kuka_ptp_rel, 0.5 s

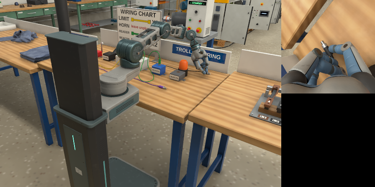R joints -5 13 67 46 56 51 -143, 706 -248 891, -4 -51 -86, 5 86 -52, 0, tips 0 22 127, 15 0 156, 0 -18 95, -15 0 156. Torso joints 595. Base. Camera -719 -719 1468, 73 51 -46, 58 -82 0

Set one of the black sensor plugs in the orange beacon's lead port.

PTP_REL {A1 -1.56, A2 3.58, A3 -2.65, A4 2.62, A5 -1.94, A6 -1.48, A7 1.16}
SET_index({index_x -2.5, index_y -0.5, index_z -2.0})
SET_ring({ring_x 2.4, ring_y -0.5, ring_z -2.0})
